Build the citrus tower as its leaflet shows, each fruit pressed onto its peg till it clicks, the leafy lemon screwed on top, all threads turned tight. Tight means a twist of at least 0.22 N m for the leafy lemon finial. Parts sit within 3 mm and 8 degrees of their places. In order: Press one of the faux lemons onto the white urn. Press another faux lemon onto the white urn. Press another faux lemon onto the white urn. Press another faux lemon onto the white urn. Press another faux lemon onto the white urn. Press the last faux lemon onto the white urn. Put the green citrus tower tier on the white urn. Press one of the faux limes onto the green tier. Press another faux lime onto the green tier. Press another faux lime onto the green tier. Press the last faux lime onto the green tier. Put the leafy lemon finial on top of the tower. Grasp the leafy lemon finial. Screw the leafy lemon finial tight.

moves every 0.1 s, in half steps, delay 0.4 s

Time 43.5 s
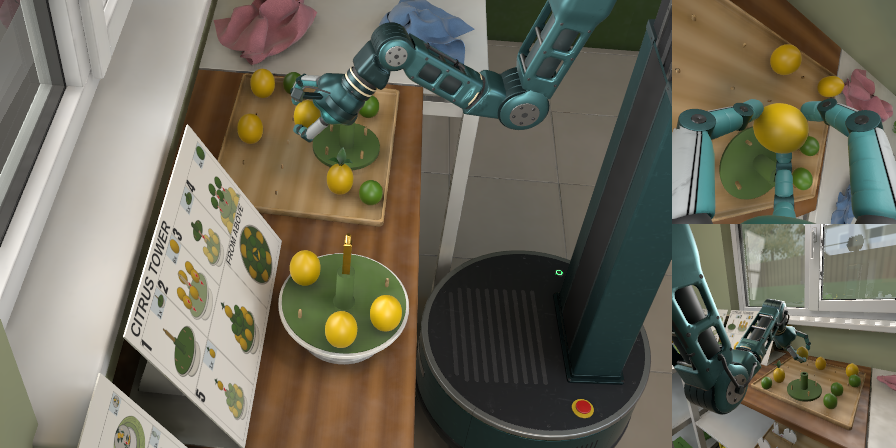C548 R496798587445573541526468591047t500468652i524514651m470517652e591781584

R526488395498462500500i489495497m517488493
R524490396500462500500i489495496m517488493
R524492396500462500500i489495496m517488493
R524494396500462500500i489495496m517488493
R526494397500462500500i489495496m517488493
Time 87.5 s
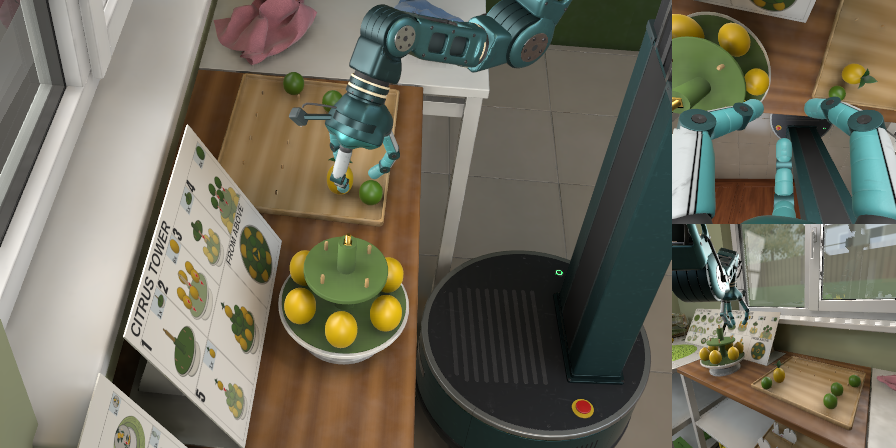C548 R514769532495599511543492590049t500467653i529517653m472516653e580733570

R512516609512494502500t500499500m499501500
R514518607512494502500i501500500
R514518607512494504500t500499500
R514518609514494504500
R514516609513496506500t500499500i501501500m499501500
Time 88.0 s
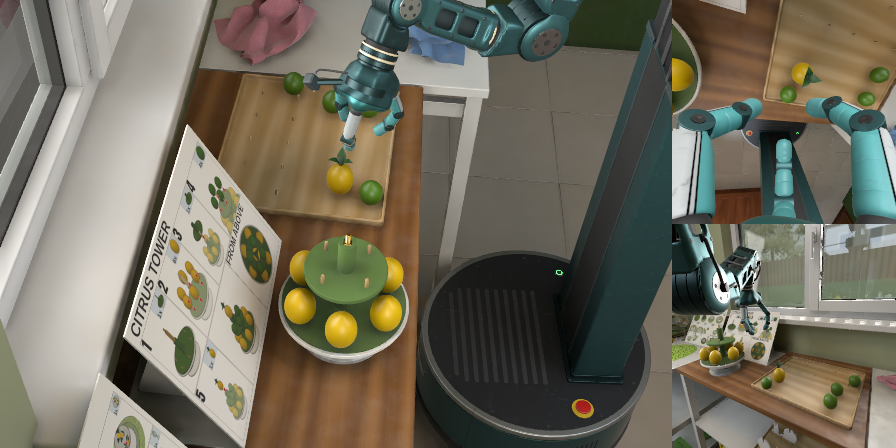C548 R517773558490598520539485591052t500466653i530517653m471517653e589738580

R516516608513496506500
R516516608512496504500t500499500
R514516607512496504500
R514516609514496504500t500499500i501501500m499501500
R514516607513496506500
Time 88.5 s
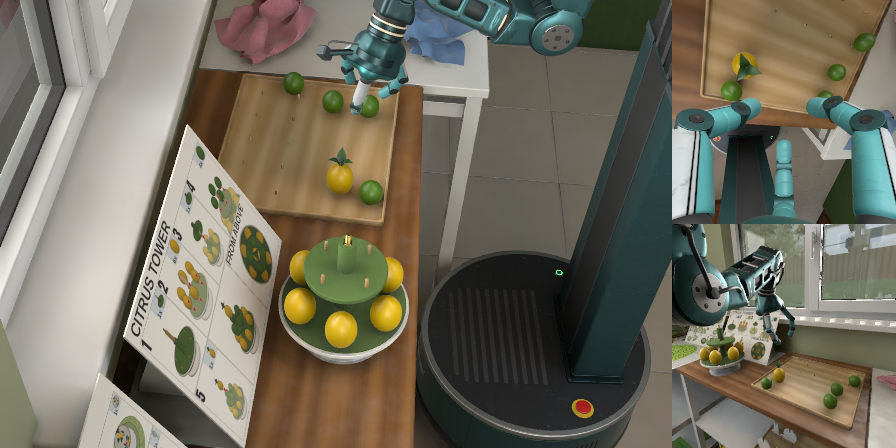C548 R521778589485594530535477591055t500464653i531518653m469518653e599740586

R515514603511496506500
R515512587510498503500
R510508568510498503500
R504506537
hold
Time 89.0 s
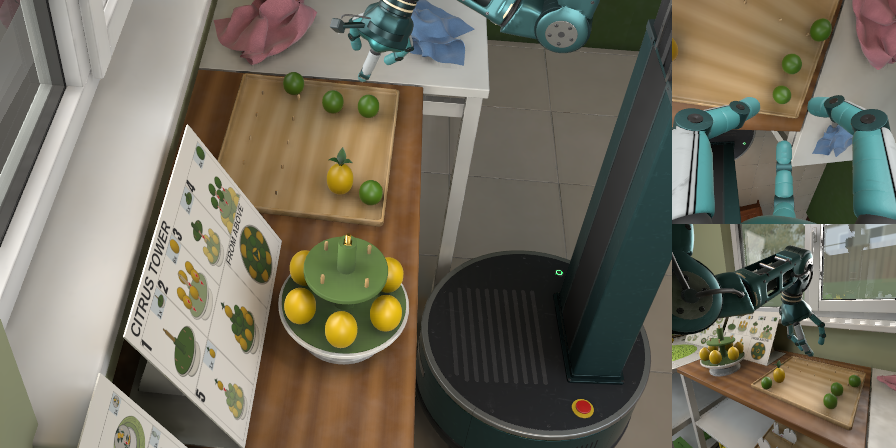C548 R524781615480591537532471590057t500463653i532518653m468518653e602740589

R500500500
hold
hold
R500508500e500508500
R500522500e500522500
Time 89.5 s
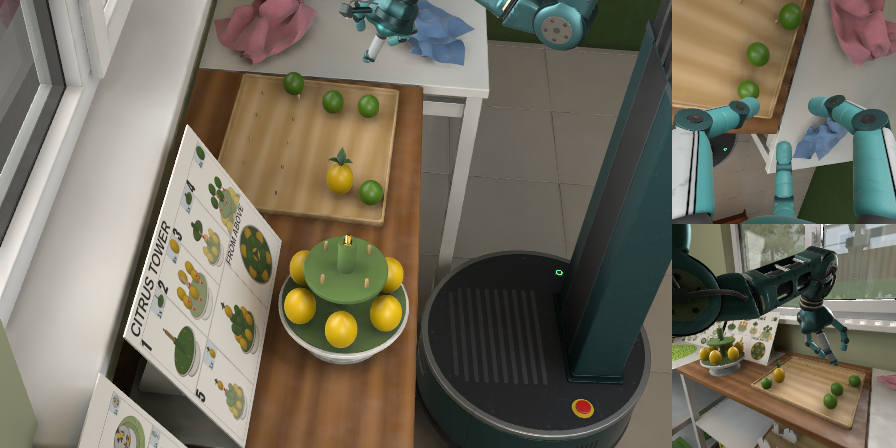C548 R526783627477588541532467589057t500463653i532518653m468519653e602740590

R500538500e500536500
R500550500e502542498
R500554500e502544498
R500548500e502544500
R500542500e500544500
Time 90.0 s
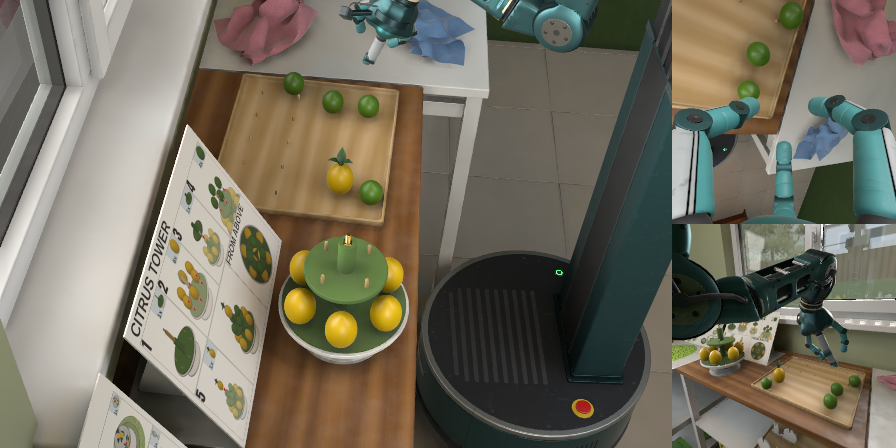C548 R526786627477588541532467589057t500463653i532518653m468519653e602744590

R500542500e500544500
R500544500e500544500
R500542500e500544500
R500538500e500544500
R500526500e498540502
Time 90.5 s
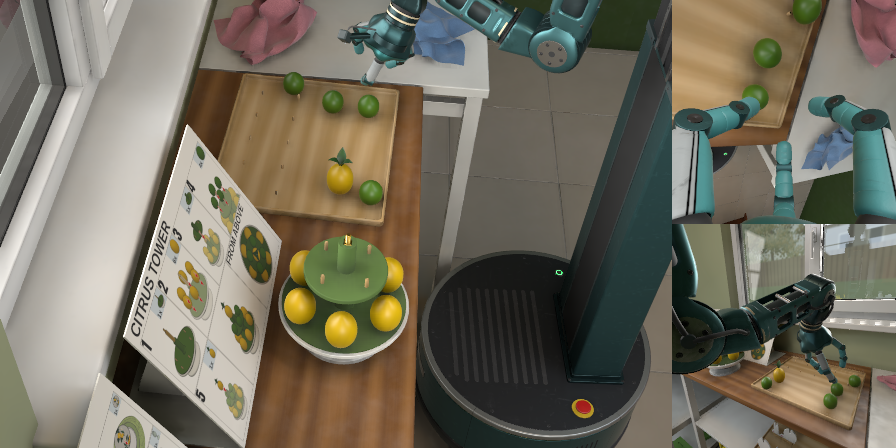C548 R526799627477588541532467589057t500463653i532518653m468519653e602755590

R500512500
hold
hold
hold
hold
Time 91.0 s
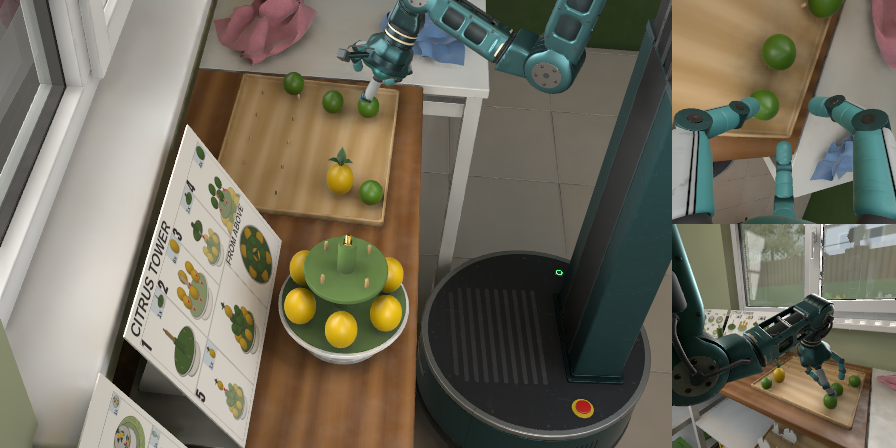C548 R526808627477588541532467589057t500463653i532518653m468519653e602765590

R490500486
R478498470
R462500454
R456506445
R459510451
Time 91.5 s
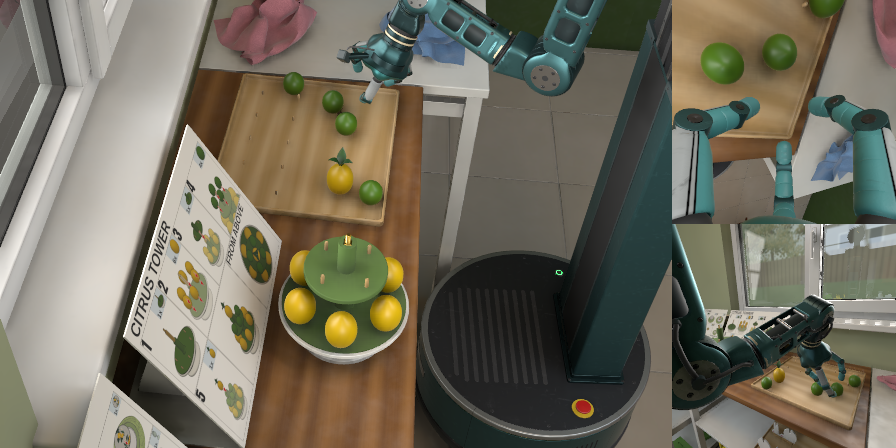C548 R526808627477588541532467589057t500463653i532518653m468519653e602765590

R469510463
R483506481
hold
hold
hold
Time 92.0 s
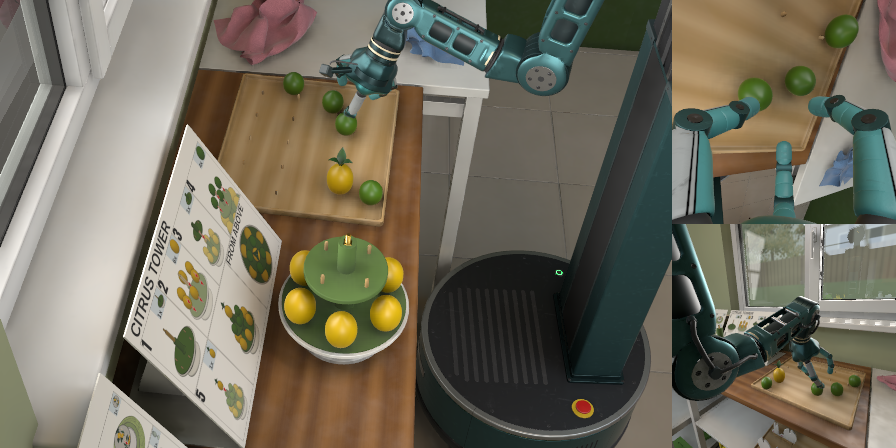C548 R516809615478588541532466589057t500463653i532518653m468519653e597764589

hold
R498516498
R497532495
R497542495
R498542498
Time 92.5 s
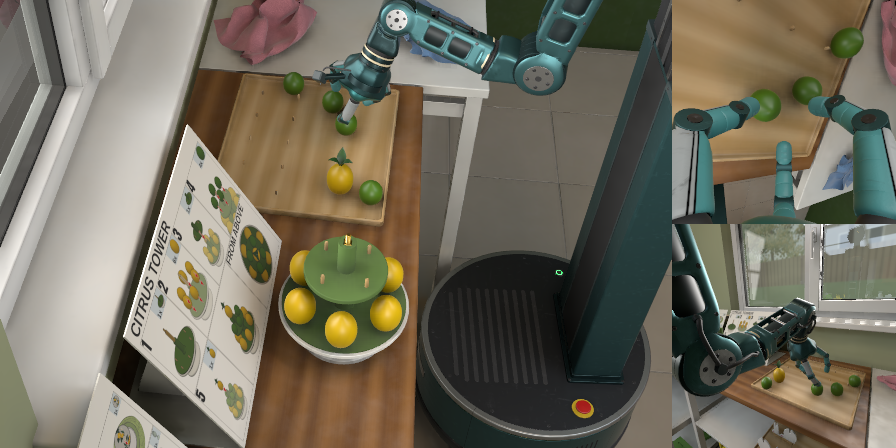C548 R515810614477588541532467589057t500463653i532518653m468519653e597764589

R498542498
R500536500
R500520500
hold
hold
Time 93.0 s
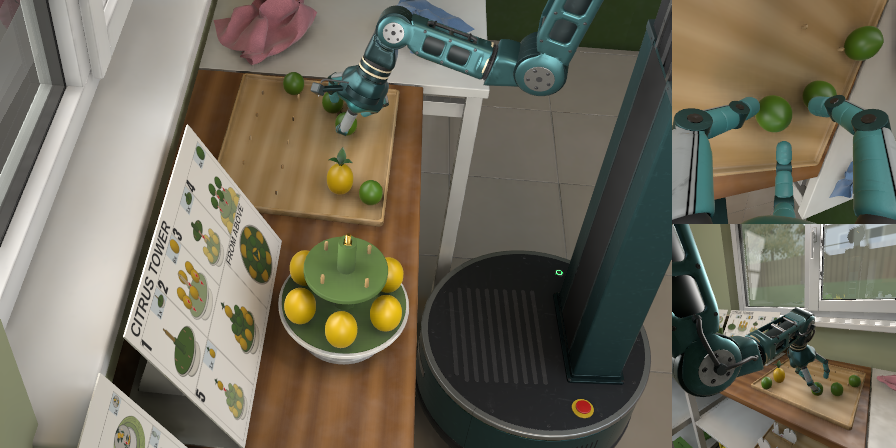C548 R514818613478588541532467589057t500463653i532518653m468519653e597764589

R500500500t500503500i496498500m504498500
Rt500509500i492495500m508495500
Rt500512500i489493500m511493500
Rt500512500i490494500m511494500
Rt500504498i494496497m506496497
Rt500508496i488493494m512493494
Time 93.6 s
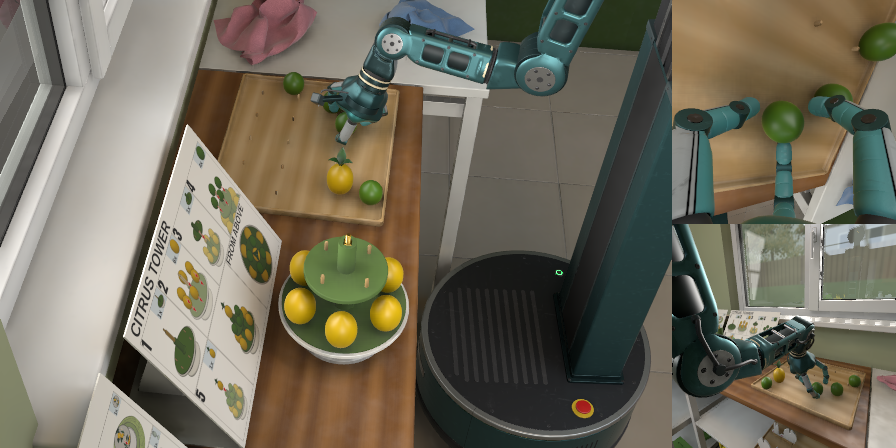C548 R514822613477588541532467589054t500465653i530518653m469518653e597764589

Rt500512494i482490490m518490490
Ri483490492
R500496500
R500478498
R497458495
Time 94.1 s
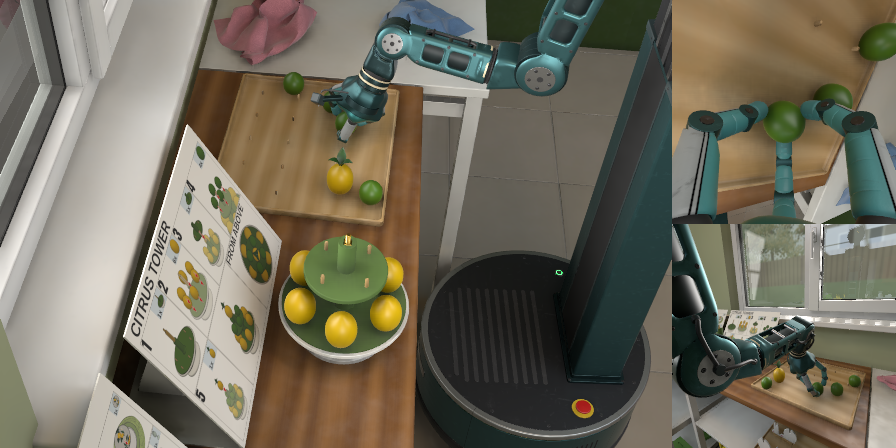C548 R514822613477588541532467589038t500473652i524514653m476514653e597764589

R489438478496494499500
R480428459494488499500
R473428437492484499500
R470436421492480497500
R471444411492476497500
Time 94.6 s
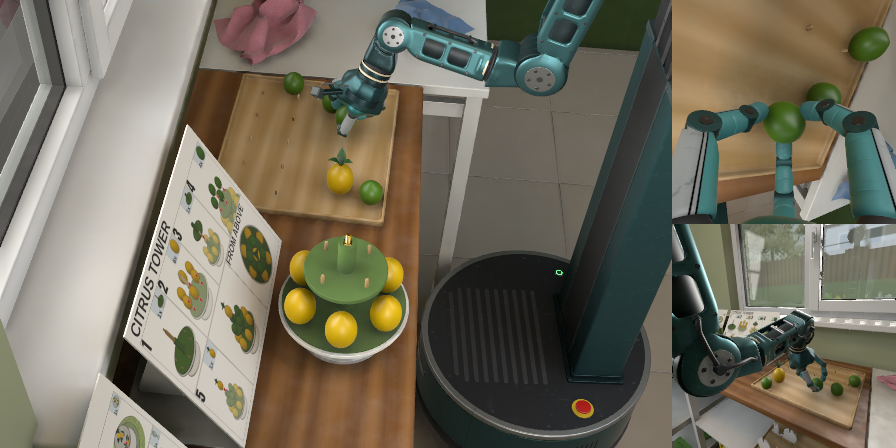C548 R514814611477589540531468590038t500473652i524514652m476514652e596764589

R471450409492476497500
R474456405492476497500
R474460403494474497500
R477462401494474499500
R479464400494474499500
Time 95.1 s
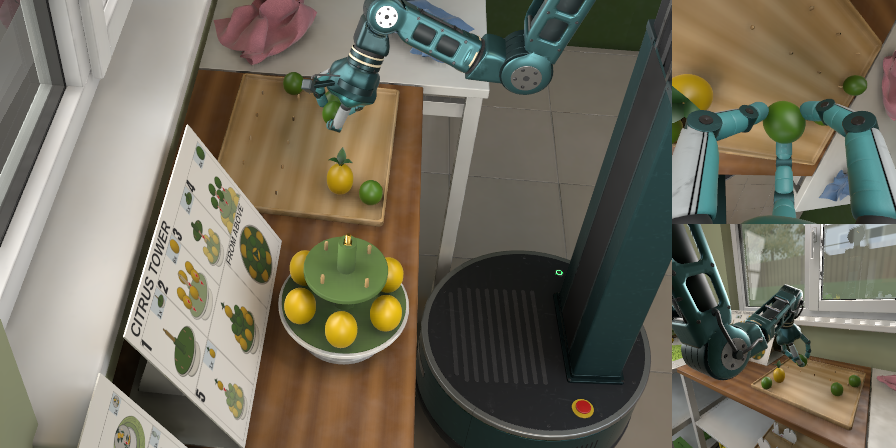C548 R506798591472591529513473595038t500473652i524514652m476514652e587762587

R481466400496474499500
R481466398496474499500
R481466398496474499500
R483468398496474499500
R485468399498474500500
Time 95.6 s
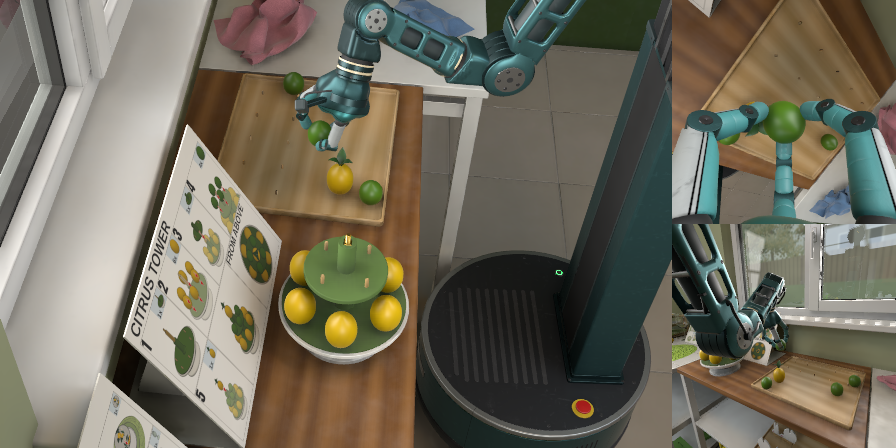C548 R500788565468593519490477597038t500473652i524514652m476514652e576758580

R485468399498474500500
R485466397498474502500
R485468397496474501500
R488470395495474503500
R492470396497472504500
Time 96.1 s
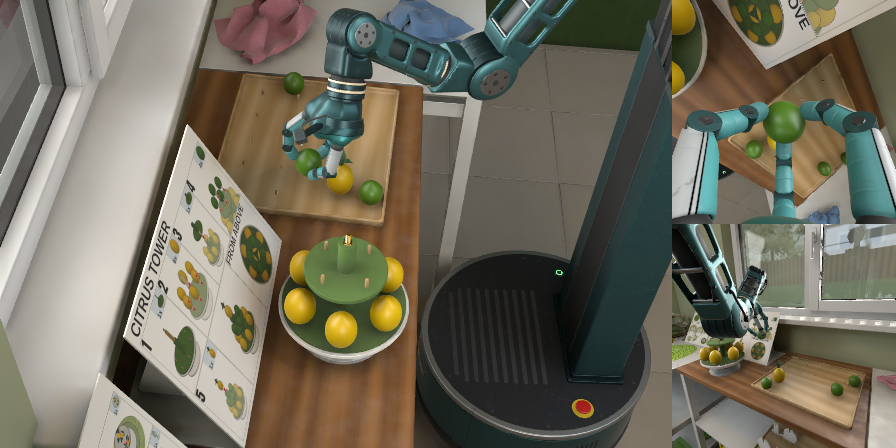C548 R496780538465593509468479592038t500473652i524514652m476514652e566751569

R499472397499470506500
R507476398501468506500
R518486408503466509500
R526494419505464509500
R535508432507464509500
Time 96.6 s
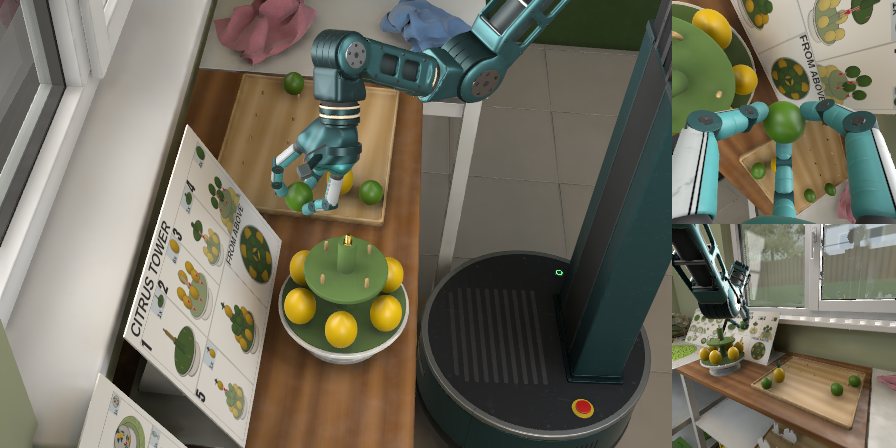C548 R493772510461592499447479582038t500473652i524514652m476514652e559741556

R537518441507466509500
R533532458507474509500
R522538475503482507500
R512528490
R504510499500498500500
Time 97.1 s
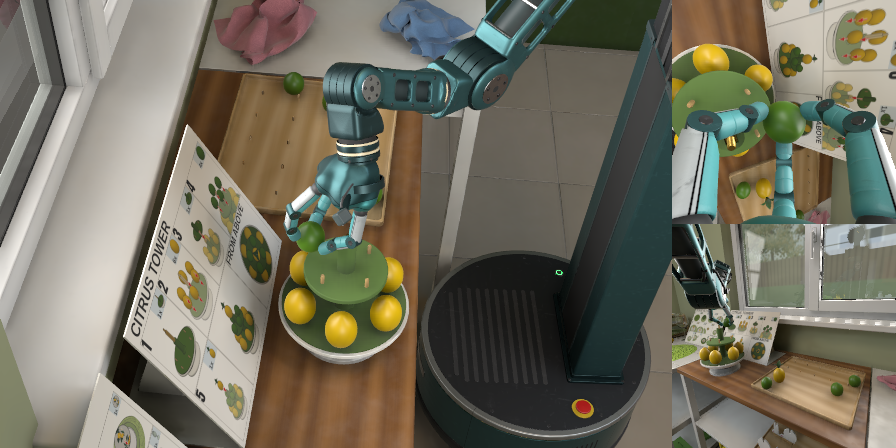C548 R501773488456589490425469559038t500473652i524514652m476514652e561737545

R500500500
hold
R500502500t500515494i479488490m521488490
R500510500502500498500t500526487i468481479m533481479
R500522500t500532481i461477470m539477470
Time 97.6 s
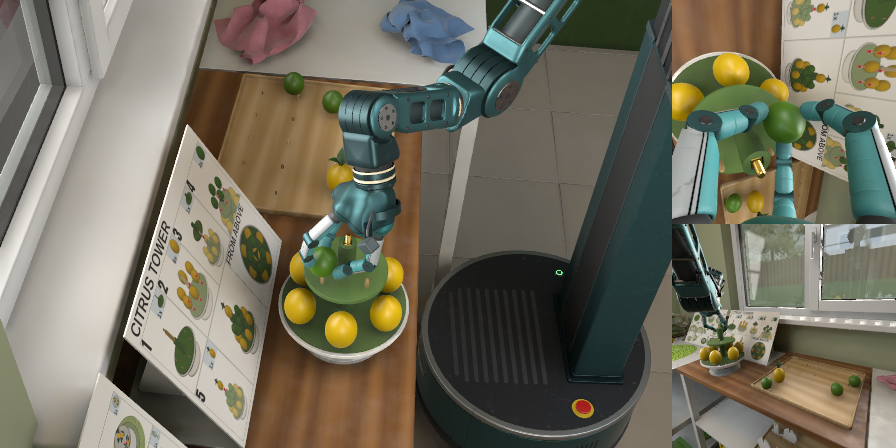C548 R503778486454588489423467554038t500473652i524514652m476514652e564739544

R500526500m540477470
R502528500t500531482
R502526500500500502500i461477470
R502526500
R500526500
R500528502
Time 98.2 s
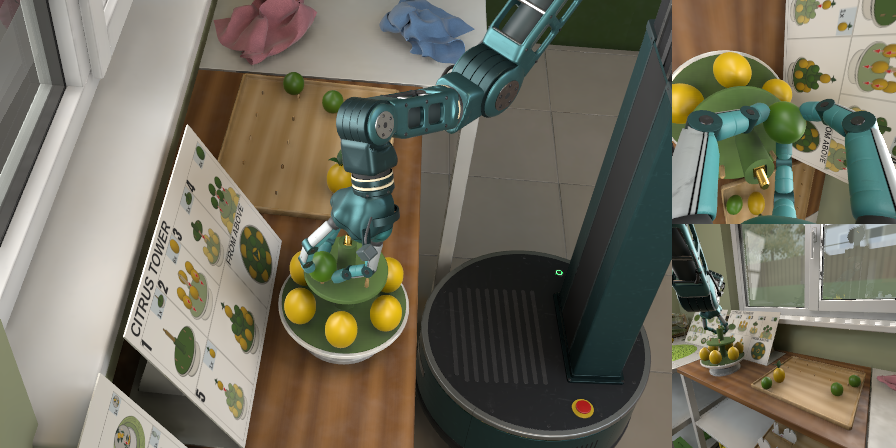C548 R503783486455589490422467554036t500475651i523513652m477514652e564739544

R498528502503500494500
R496526499503500490500
R498514500
R498502500502500498500
R500496500
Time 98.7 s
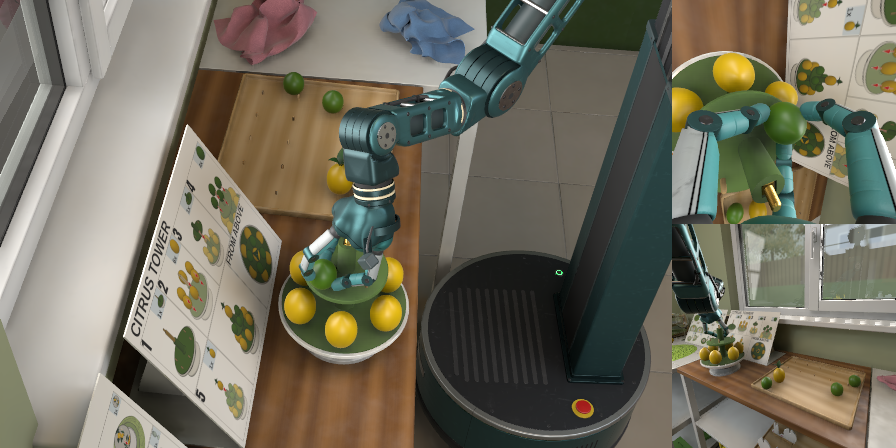C548 R504785486454588489423466554036t500475651i524514652m477514652e564739545

R500490500500500502500
hold
R500492502
hold
hold
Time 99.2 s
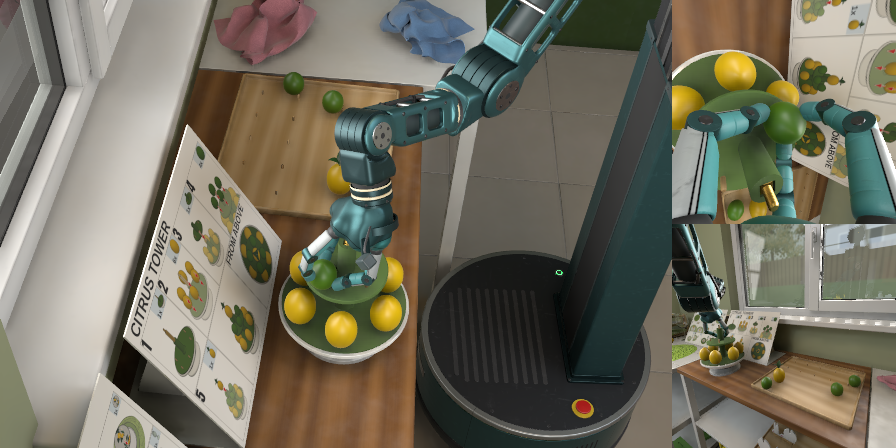C548 R504785486456589490422467553036t500475651i523513652m477514652e564739544

R500502500t500528485i464479474m537479474
R500506500t500513494i482489491m518489491
R500506500t500499500i500500501m500500501
Ri501500500m499500500
Rt500499500i501501500m499501500
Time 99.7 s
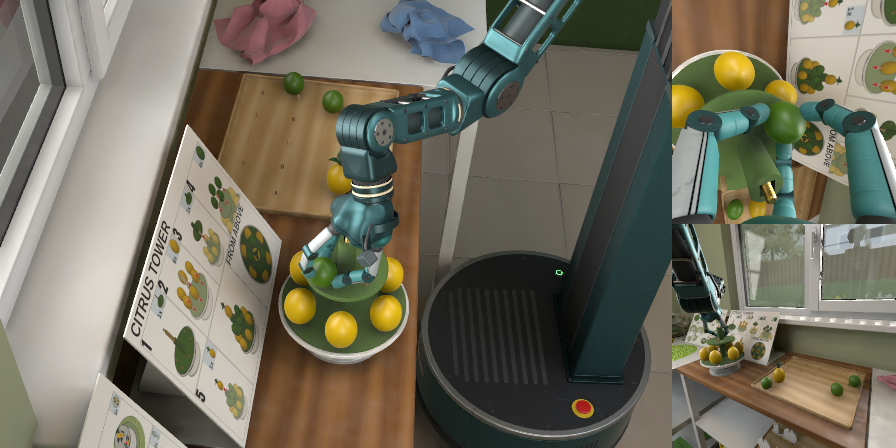C548 R504784486455589490422467553036t500475651i523513652m477514652e564739545

Rt500499499i501501499m499501499
Rt500497500i503501500m498501500
Rt500491501i507504500m493504500
R500500500
Rm496503500
hold
